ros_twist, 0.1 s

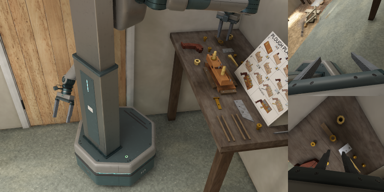R 664 -275 883, -1 0 -100, 17 -98 0, 49. L -256 251 392, -56 -31 -77, -17 95 -26, 128. Base. Camera -848 -1064 1845, 53 51 -67, 71 -70 3

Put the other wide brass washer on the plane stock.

right_twist: {linear: {x: 0.127, y: 0.088, z: -0.046}, angular: {x: 0.00, y: 0.00, z: 0.00}}
right_gripper: {position: 0.049}
left_twist: {linear: {x: 0.000, y: 0.000, z: 0.000}, angular: {x: 0.00, y: 0.00, z: 0.00}}
left_gripper: {position: 0.128}
cmd_vel: {linear: {x: 0.000, y: 0.000}, angular: {z: 0.00}}
